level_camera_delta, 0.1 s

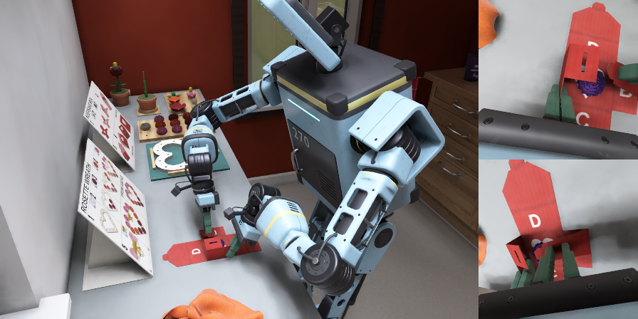R -112 820 1014, 8 94 -33, -24 34 91, 14. L -41 843 930, -49 86 -15, -25 3 97, 1. Base. Camera 860, -1 49 87, 100 2 0

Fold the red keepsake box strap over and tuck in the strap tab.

R498494506498500500500 L501505499500500499499 B500500500
